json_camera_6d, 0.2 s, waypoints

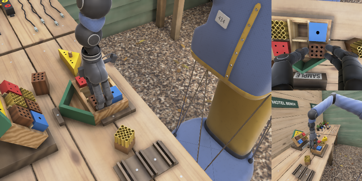R -134 22 954, -1 70 72, 52 61 -59, 51, tips 0 -37 177, 15 36 178, -15 36 178. Camera 797, 1 -69 -72
{"arm": {"position": [-0.134, 0.022, 0.954], "rotation": [0.851, -0.374, 0.368, 0.525, 0.614, -0.590], "gripper": 0.051, "thumb": [0.000, -0.037, 0.177], "index": [0.015, 0.036, 0.178], "middle": [-0.015, 0.036, 0.178]}}

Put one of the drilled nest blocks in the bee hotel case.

{"arm": {"position": [-0.133, 0.018, 0.947], "rotation": [0.849, -0.377, 0.371, 0.529, 0.612, -0.589], "gripper": 0.067, "thumb": [0.000, -0.048, 0.177], "index": [0.015, 0.046, 0.178], "middle": [-0.015, 0.046, 0.178]}}
